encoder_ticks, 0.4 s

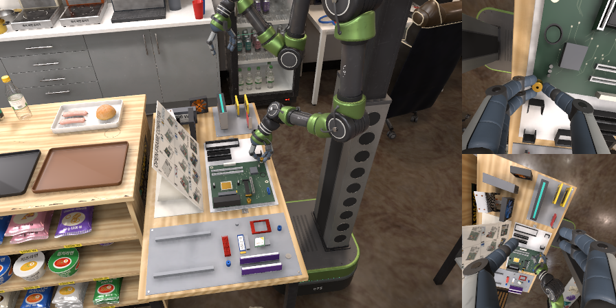R joints 27 -2 142 32 -109 148, 392 -316 405, 0 0 -100, -91 -41 0, 65, tips 0 -42 145, 12 40 146, -12 40 146. L joints -61 -16 89 -42 -63 -97, 272 4 39, 0 0 -100, 100 9 0, 6, tips 0 12 145, 12 -12 146, -12 -10 146. Torso joints 828. Base. Camera 487 1142 1068, -6 -75 -65, -99 11 -4
2352,2029,3661,2410,808,3735,65,0,-42,145,12,40,146,-12,40,146,1349,1871,3063,1575,1335,945,6,0,12,145,12,-12,146,-12,-10,146,828,0,0,2048

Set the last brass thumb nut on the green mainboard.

2352,2029,3661,2410,808,3735,65,0,-42,145,12,41,147,-12,41,147,1348,1875,3046,1570,1344,955,0,0,1,140,12,-3,142,-12,0,142,828,0,0,2048
